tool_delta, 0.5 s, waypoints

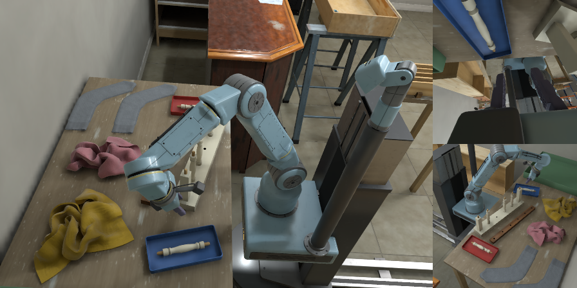R -34 824 579, 44 89 13, -23 -2 97, 41. Camera 1758, 5 70 71, 100 -8 0

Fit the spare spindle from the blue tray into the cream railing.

R536443579502494496500
